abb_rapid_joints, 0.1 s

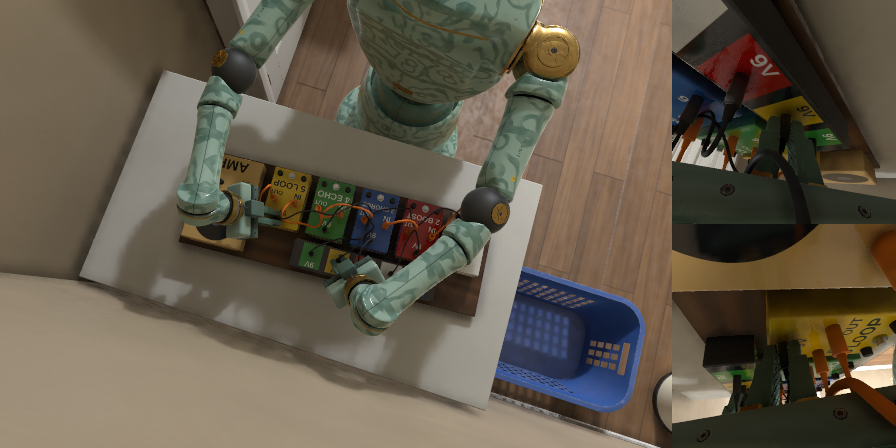R joints 90 14 -58 46 141 -125 -46, 621 -85 879, -30 52 -80, -85 -53 -2, 10. L joints 93 13 -61 42 140 -123 -47, 633 89 881, -27 -51 -81, 88 -47 0, 10. Torso joints 200. Base. Camera 725 133 1944, -15 -9 -98, -51 86 0
T_ROB_R: MoveAbsJ [90.2,13.8,-57.8,45.5,140.9,-125.1,-46.4], vmax, fine, tool0;
T_ROB_R: g_MoveTo 9.9;
T_ROB_L: MoveAbsJ [92.6,13.0,-60.8,41.8,140.4,-122.5,-46.9], vmax, fine, tool0;
T_ROB_L: g_MoveTo 9.8;
Set_torso [199.9];
Set_base [0.0,0.0,0.0];

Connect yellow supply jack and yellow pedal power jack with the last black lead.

T_ROB_R: MoveAbsJ [90.0,14.8,-58.0,48.4,140.3,-124.5,-45.1], vmax, fine, tool0;
T_ROB_R: g_MoveTo 27.9;
T_ROB_L: MoveAbsJ [92.7,13.3,-61.0,42.6,140.6,-122.9,-45.9], vmax, fine, tool0;
T_ROB_L: g_MoveTo 27.8;
